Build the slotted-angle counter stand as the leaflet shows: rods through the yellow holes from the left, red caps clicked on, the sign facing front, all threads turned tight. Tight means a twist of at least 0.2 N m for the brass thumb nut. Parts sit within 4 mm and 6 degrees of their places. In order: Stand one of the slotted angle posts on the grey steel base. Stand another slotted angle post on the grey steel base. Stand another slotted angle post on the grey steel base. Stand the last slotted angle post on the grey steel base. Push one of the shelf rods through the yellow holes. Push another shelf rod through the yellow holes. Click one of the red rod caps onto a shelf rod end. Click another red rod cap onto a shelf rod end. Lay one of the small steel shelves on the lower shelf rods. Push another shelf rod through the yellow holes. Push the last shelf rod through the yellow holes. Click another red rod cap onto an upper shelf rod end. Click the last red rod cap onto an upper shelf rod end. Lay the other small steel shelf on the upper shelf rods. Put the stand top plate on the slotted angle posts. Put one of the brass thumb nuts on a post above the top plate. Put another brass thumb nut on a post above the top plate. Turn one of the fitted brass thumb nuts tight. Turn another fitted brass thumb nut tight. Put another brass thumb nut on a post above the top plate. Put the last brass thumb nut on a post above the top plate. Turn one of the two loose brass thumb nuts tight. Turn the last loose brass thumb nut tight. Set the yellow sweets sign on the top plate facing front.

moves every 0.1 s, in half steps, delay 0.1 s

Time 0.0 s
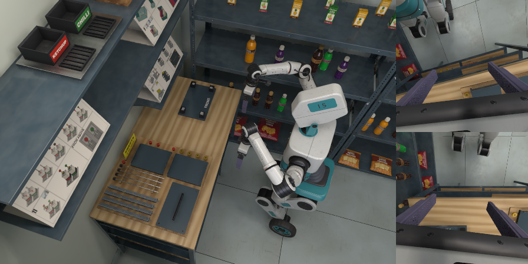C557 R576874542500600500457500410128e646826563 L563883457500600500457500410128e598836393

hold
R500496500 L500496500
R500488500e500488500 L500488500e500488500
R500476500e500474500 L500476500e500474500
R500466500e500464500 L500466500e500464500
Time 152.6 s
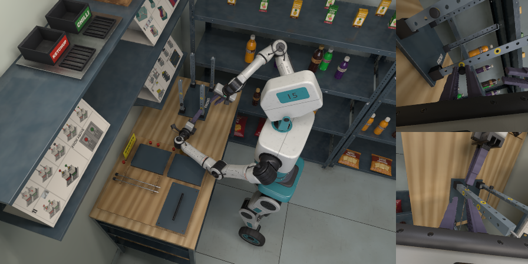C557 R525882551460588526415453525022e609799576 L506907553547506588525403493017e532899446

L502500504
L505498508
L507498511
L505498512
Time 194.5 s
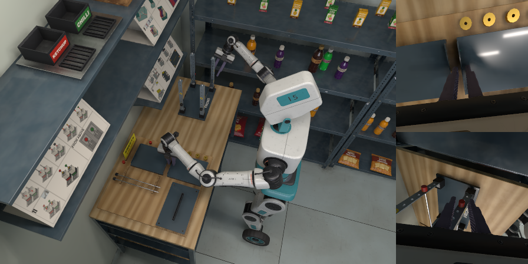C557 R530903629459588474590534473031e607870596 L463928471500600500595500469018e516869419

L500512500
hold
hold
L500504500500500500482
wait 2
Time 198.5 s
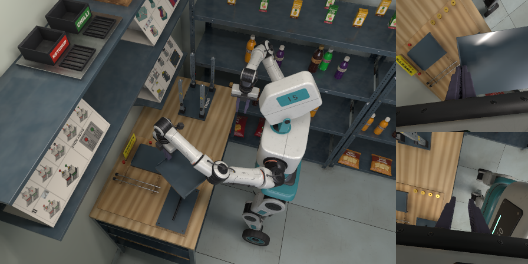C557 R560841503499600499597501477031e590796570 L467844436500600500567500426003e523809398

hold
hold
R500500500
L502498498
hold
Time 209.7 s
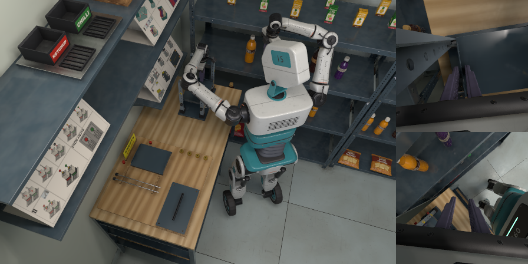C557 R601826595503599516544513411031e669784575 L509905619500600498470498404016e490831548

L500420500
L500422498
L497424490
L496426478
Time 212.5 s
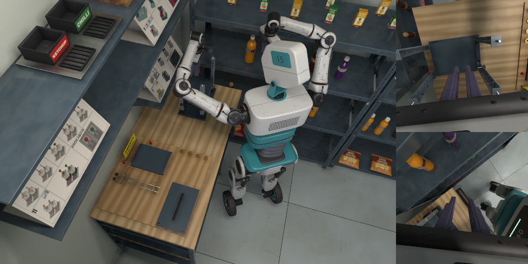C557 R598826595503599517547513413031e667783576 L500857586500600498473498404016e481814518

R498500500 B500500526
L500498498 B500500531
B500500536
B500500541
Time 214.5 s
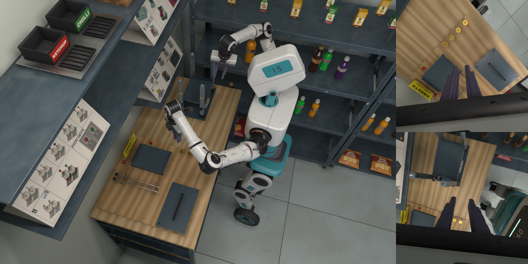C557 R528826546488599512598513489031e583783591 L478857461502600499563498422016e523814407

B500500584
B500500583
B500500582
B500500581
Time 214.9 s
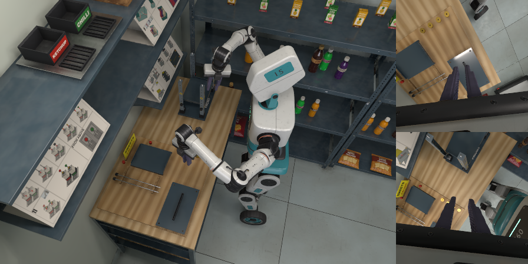C557 R520826523486599509598513514031e561783581 L494857428502600500581498441016e550814387

B500500580
B500500578
B500500576
B500500574
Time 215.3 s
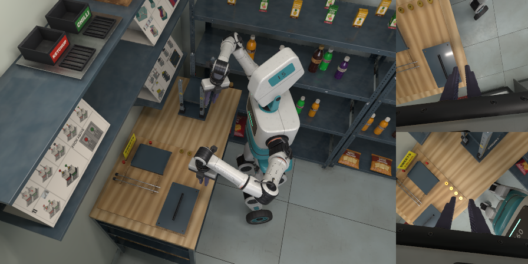C557 R517826500484599505592513538031e543783567 L515857402502600500593498463016e580814376

B500500571
B500500568
L500500500 B500500565
R500500502 B500500562
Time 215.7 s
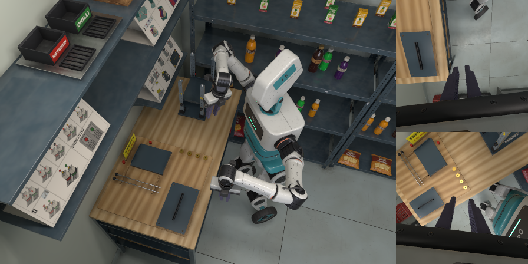C557 R520826481483599501581513557031e531783551 L539857384502600501599498483016e608814373

B500500558
B500500553
B500500549
B500500545
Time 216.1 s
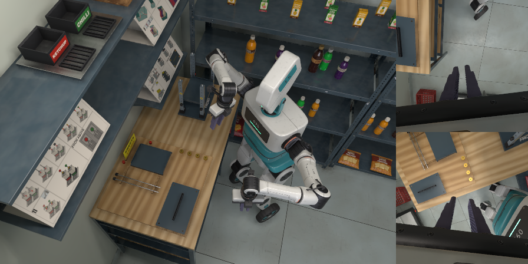C557 R525826466483599498571513570031e524783537 L560857374502600501600498500016e630814374

L498500500 B500500540
B500500535
B500500530
R498500500 B500500525
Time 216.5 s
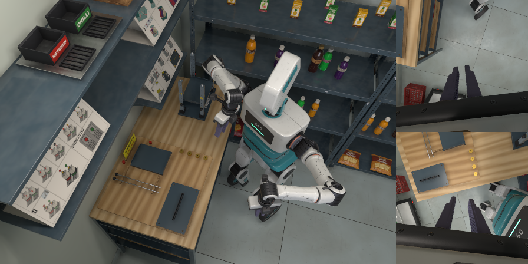C557 R530826457483599496562513577031e521783527 L575857369502600501599498511016e644814377

B500500520
B500500515
R498500502500502500500 L498500502 B500500510
hold
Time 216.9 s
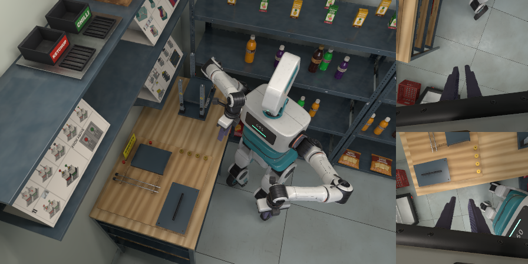C557 R532826453484599496559513580031e520783523 L581857367502600501599498516016e650814379

hold
hold
hold
hold
R464532498500498504490
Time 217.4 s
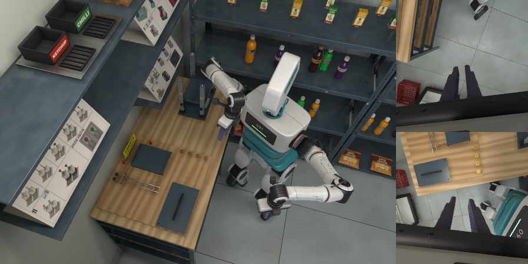C557 R532826453484599496559513580031e520783523 L581857368502600501599498516016e650814379

R427562494499494506500
R413574493499494506500
R415572495499494506500
R419572494499494508500
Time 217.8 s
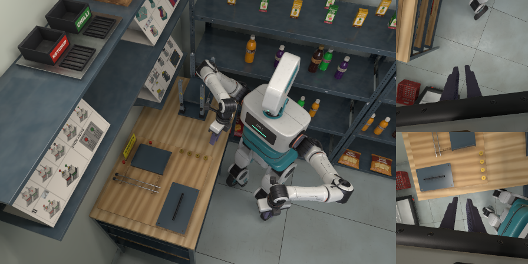C557 R516839452480598495556516582021e509790526 L581857368502600501599498516016e650814379

R419572494499494508500
R417572493499494508500
R417570493499494508500
R417570493499494508500
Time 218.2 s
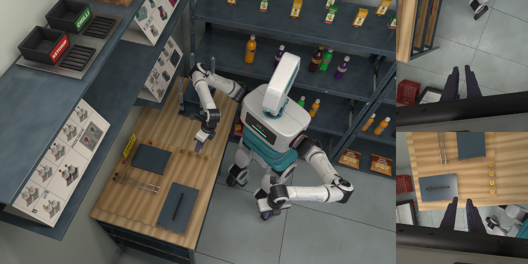C557 R498855450474596493551520584021e501799529 L581857368502600501599498516016e650814379

R417570493499494508500
R417572493499494508500
R417572493499494508500e478534504
R417570495499494508500e480532504
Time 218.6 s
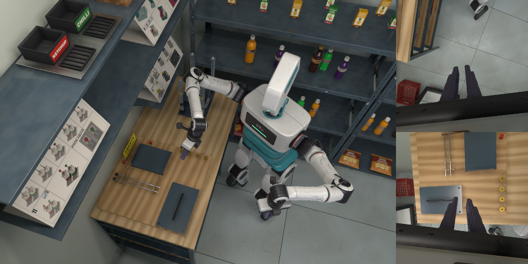C557 R479871449470595492545522586021e495808530 L581857367502600501599498516016e650814379

R417568493497494508500
R417570493497494508500
R417572493499494508500
R417570493499494508500
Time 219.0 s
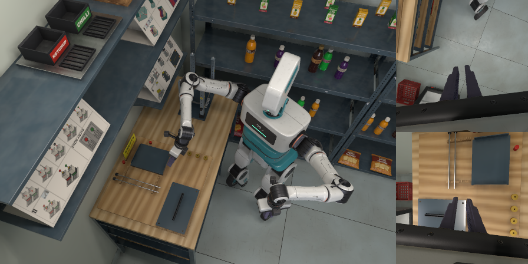C557 R461887448465593489540525588021e490817529 L581857368502600501599498516016e650814379

R417570493497496508500
R417570493497496508500
R417570493499494508500
R417570491499494508500
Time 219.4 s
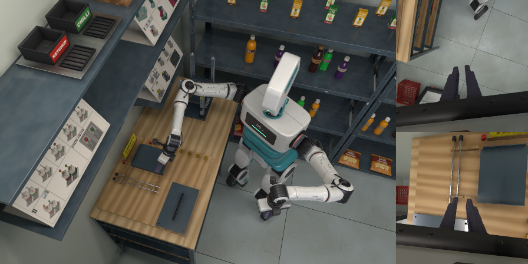C557 R442903446460591487535528589021e487827525 L581857368502600501599498516016e650814379

R421566490497494508500
R439550492497496506500
R461530494499498506500
R483512494498498504500
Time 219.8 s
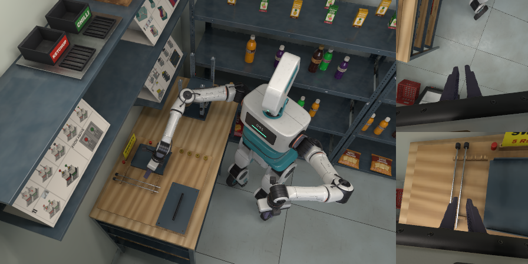C557 R427917445457589485530530591021e487837520 L581857368502600501599498516016e650814379

hold
hold
hold
hold
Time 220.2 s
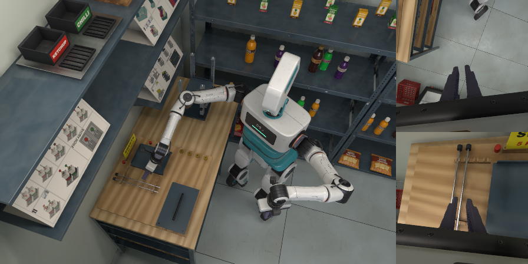C557 R426917445456588485529530591021e487837520 L581857367502600501599498516016e650814379

hold
R498500500
hold
R500500498
hold
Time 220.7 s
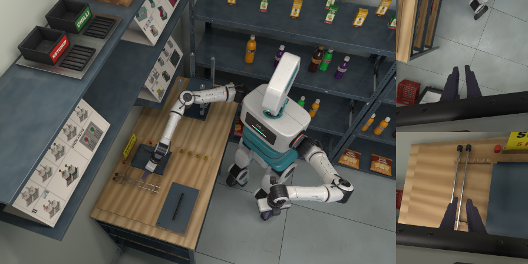C557 R425917445456588485529531591021e487837520 L581857368502600501599498516016e650814379

hold
hold
R488522497
R477544494
R477548494
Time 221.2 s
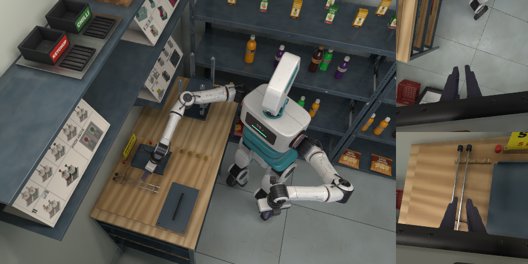C557 R424921444456588485529530591021e487841518 L581857368502600501599498516016e650814379

R479540494
R483532496
R485526496
R491516495
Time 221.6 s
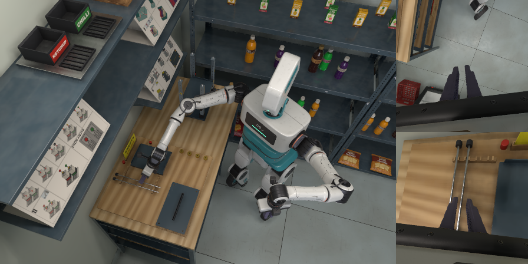C557 R419929443456588485529530591021e488847513 L581857368502600501599498516016e650814379

hold
hold
R498500502500502500478
hold
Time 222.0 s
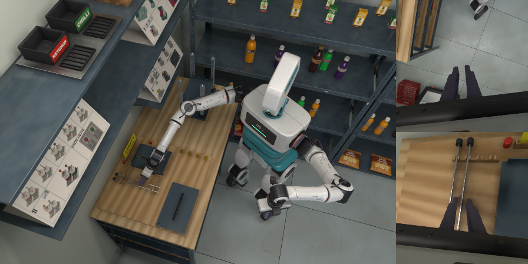C557 R419931443456588485529530591021e488848512 L581857368502600501599498516016e650814379

R500500500
hold
hold
R500500502500500500500
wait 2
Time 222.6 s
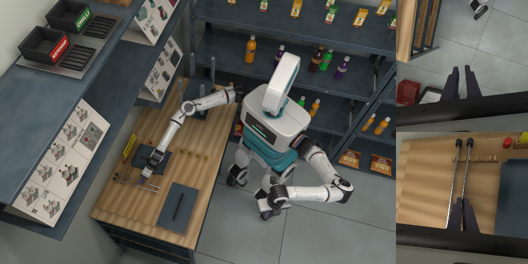C557 R419931443456588485530531590005e488848512 L581857367502600501599498516016e650814379

R500468502
R504436500500498500500
R521430490502488502500e498446518
R540446480504478504500e498454520
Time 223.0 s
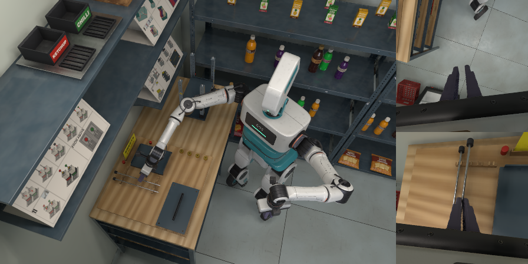C557 R421920442456588483526530592005e488841515 L581857368502600501599498516016e650814379

R550464475506470503500e498466520
R556476474506466503500
R557482472506466503500
R557484472506466503500
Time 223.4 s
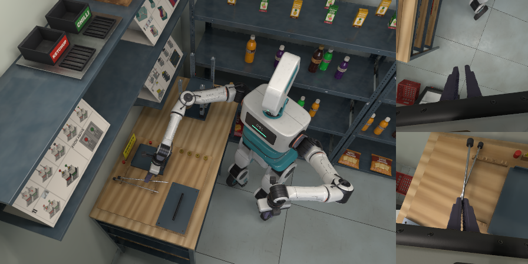C557 R432914436458588477502526596005e487835519 L581857368502600501599498516016e650814379

R559484470506466503500
R559482472504466504500
R559482472504466504500
R560482474506466503500
